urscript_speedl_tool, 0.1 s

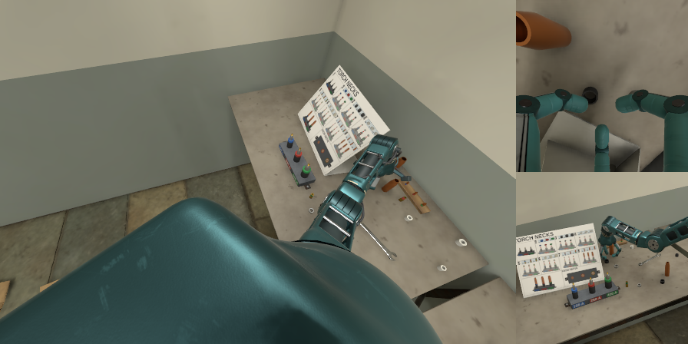R 455 665 377, -1 100 0, -98 -1 -22, 39, tips 0 -28 136, 24 14 137, -24 14 137. Base. Camera 709, 0 85 53, 100 0 0

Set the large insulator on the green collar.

speedl(in_tool([-0.024, -0.041, 0.091, 0.00, 0.00, 0.00]), a=5)
rq_move(188)
set_thumb([0.000, 0.000, 0.000])
set_index([0.000, 0.000, 0.000])
set_middle([0.000, 0.000, 0.000])
set_base([0.000, 0.000, 0.00])
